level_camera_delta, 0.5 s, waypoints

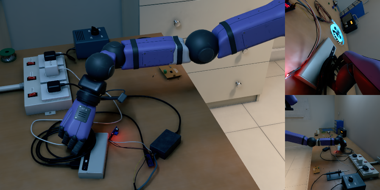R -186 757 774, -34 94 5, -14 0 -99, 0, tips 18 37 104, 19 58 104, 7 32 73, -8 29 66, -17 31 59. Base. Camera 1515, 0 60 80, 100 0 0

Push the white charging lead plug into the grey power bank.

R501504500500500500500t500503498i501496498m500500500r500500499l501500501 B500500500
